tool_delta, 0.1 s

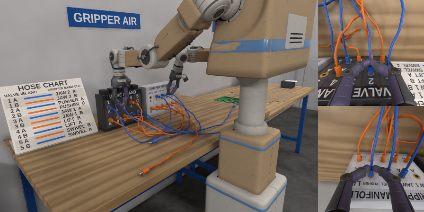R 68 280 1318, -24 94 25, -72 0 -69, 2, tips 0 -9 147, 0 10 148. L -198 276 1055, -2 100 2, -72 0 -70, 0, tips 0 4 145, 0 -7 146. Base. Camera 416, -1 27 96, 100 3 0

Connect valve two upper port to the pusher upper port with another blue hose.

R499500500500500500498t500508496i500488495 L500500499500499500500t500489494i500518492 B500500500
